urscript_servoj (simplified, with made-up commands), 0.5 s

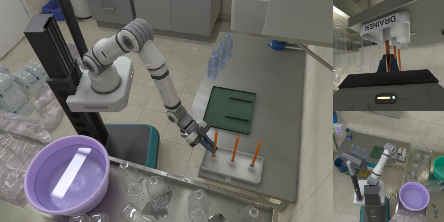R joints 34 45 116 0 -41 0, 606 -372 857, 72 -49 -49, 56 83 0, 9. Torso joints 477. Camera 526 -988 1892, -10 62 -78, 99 7 -8
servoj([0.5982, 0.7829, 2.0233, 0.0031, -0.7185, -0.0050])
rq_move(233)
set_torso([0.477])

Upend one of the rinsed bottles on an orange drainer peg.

servoj([0.5980, 0.7851, 2.0226, 0.0035, -0.7211, -0.0054])
rq_move(189)
